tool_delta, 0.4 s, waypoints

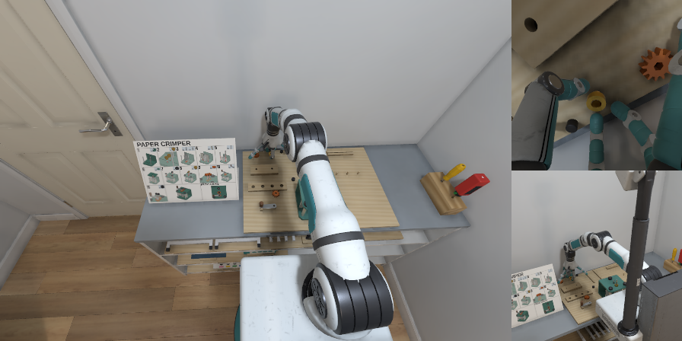R 82 868 752, 0 100 0, -6 0 100, 38, tips 0 -27 147, 112 -36 129, 16 22 147, -16 22 147, -113 -36 129. Base. Camera 905, 0 81 59, 100 0 0

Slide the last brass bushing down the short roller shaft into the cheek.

R500500501500499500481t500508500i500500500m495493499r507490500l501500501 B500500500
